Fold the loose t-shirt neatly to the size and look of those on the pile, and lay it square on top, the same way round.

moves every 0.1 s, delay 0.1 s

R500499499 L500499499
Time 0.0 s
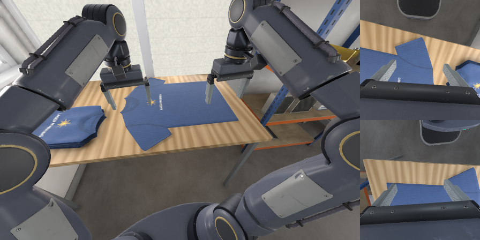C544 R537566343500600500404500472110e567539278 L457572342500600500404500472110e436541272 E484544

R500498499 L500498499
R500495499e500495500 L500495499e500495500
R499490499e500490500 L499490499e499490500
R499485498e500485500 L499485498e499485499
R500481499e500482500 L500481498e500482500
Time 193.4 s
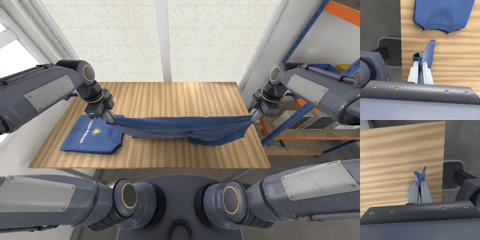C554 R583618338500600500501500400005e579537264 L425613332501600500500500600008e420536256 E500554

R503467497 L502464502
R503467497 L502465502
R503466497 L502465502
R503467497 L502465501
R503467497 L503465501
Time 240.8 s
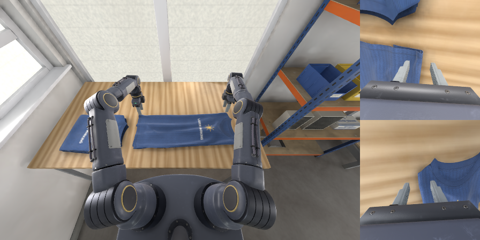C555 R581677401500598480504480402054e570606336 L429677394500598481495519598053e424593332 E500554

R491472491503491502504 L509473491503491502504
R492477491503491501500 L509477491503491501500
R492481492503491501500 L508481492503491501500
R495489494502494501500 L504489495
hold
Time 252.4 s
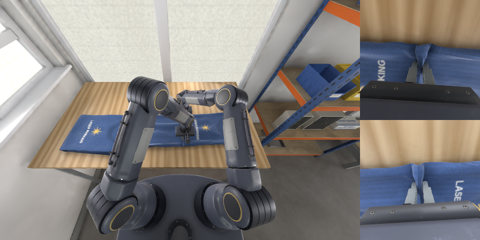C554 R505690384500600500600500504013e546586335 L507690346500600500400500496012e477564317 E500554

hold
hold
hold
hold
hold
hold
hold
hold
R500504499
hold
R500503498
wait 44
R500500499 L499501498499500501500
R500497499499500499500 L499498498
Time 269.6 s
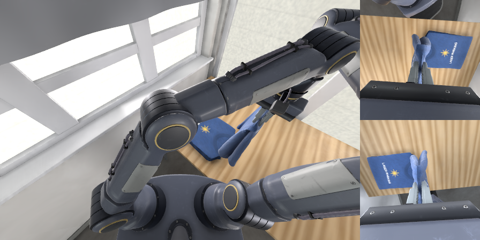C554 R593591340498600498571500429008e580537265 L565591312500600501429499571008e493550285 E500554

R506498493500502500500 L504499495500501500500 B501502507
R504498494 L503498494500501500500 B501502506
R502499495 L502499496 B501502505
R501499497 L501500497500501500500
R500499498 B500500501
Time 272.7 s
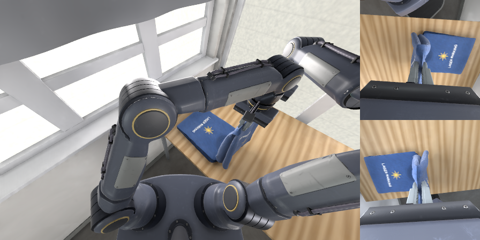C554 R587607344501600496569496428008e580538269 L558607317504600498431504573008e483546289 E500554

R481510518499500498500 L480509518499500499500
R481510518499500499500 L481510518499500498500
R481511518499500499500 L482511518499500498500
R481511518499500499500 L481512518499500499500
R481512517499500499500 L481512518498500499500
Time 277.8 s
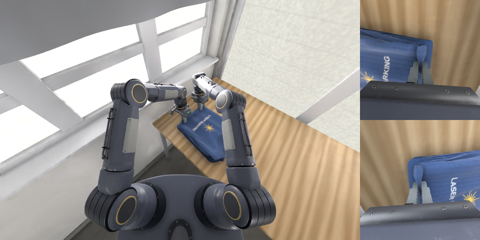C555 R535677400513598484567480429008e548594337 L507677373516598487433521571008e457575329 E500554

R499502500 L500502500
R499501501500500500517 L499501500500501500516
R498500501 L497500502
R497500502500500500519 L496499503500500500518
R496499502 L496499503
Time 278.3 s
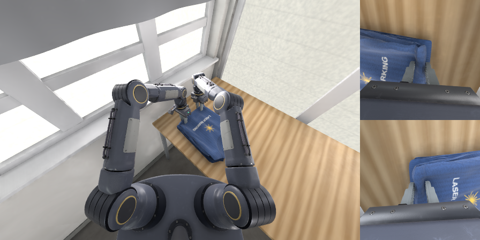C555 R534677401514598484567479429031e547597338 L506678374515598486433521571030e458576329 E500554

R496498502500500500506 L496498502500500500506
R496496503 L496497502
R497494502500500500504 L497494503501500500504
R497490501501500501500 L498490502
R497485501502500502503 L498485502502500501503
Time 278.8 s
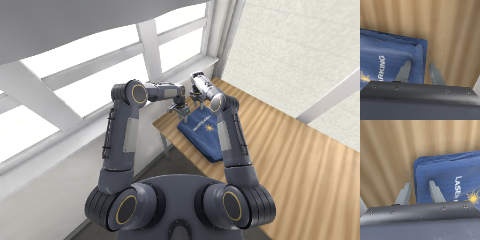C555 R533676403513598483567479429043e545600338 L504676376515598486433521571043e457577330 E500554

R498479500503500502500 L498480501503500502500
R499474499503500503500 L499474500503500503500
R500469498504500504500 L500469498504500504500
R502466497505500504504 L501465497504500505504
R510463491505501503500 L500463495504500505500
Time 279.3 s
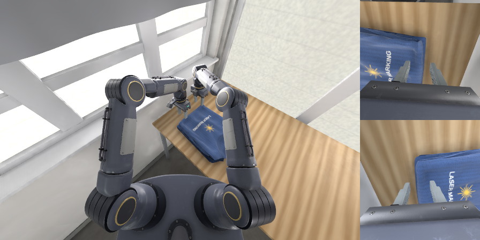C555 R532663403508599489568487428050e548590336 L504663376510599492432513572050e457569325 E500554

R518463485505501502500 L499463492503500505500
R523464481504501502500 L499464490502500504500
R524466478503502502500 L499467490502500503500
R524471477502502502500 L498472490
R525474475501502501500 L498475489501500501500
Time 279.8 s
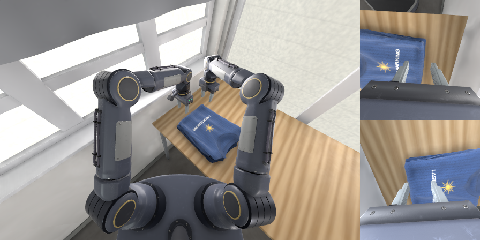C555 R542645395504600497567495426050e561568325 L503645372503600497432504573050e458558316 E500554

R526476474501503501500 L498478489501500501500
R526478473501503501500 L498480489501500501500
R526480472 L499481489501500501500
R527480471500503500500 L499482488
R527481471500503500500 L499483488
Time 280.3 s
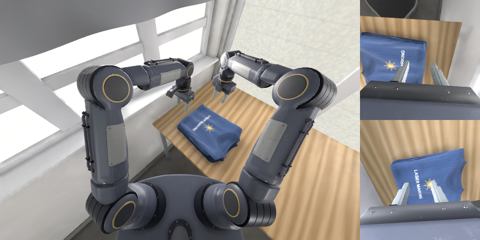C555 R557633381502600499564498423050e572554309 L503633367501600498431502573050e456551309 E500554

R527483471500503501500 L499485489501500501500
R527485471500503501500 L498486489
R527486472500503500500 L499488488
R527487472500503500500 L499489489
R526488473500503500500 L499490489
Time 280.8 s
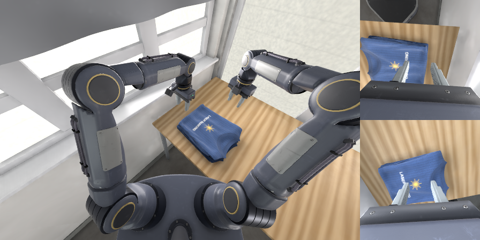C554 R572625366501600500559499419050e579546292 L502626361500600499431501573050e454546304 E500554

R524490474500503500500 L499491490
R523491475500503500500 L499493490
R522493477500503500500 L499494491
R520494478500503500500 L499495491
R518495480500502500500 L499496492
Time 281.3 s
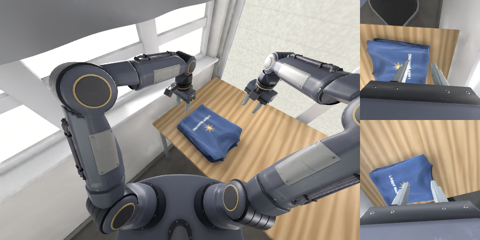C554 R585620353500600500554500416050e582541278 L502622357500600499431501573050e452544300 E500554

R517495481500502500500 L499497493
R514496484500502500500 L499498494
R512497486 L499498494
R509497489500501499500 L499498495
R507498491 L499498496
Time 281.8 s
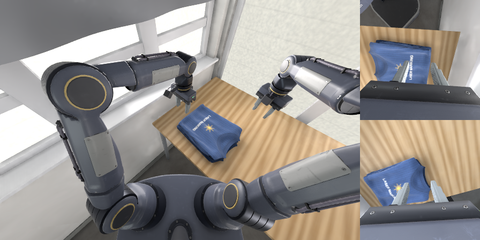C554 R593619345500600500551500414050e582539270 L502621354500600499431501573050e451542298 E500554

R505499493500501500500 L499499497
R503499495
hold
hold
hold
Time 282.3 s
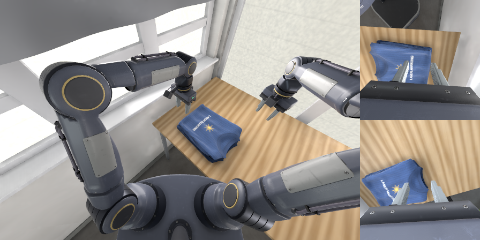C554 R595618342500600500550500414050e582538268 L502621353500600499431501573050e451542297 E500554

hold
hold
hold
hold
hold
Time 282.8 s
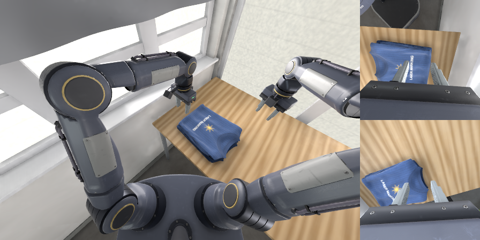C554 R595618342500600500550500414050e582538268 L502621353500600499431501573050e451542297 E500554

hold
hold
hold
hold
hold
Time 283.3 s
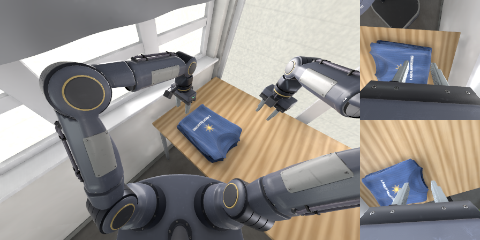C554 R595618342500600500550500414050e582538268 L502621353500600499431501573050e451542297 E500554

done
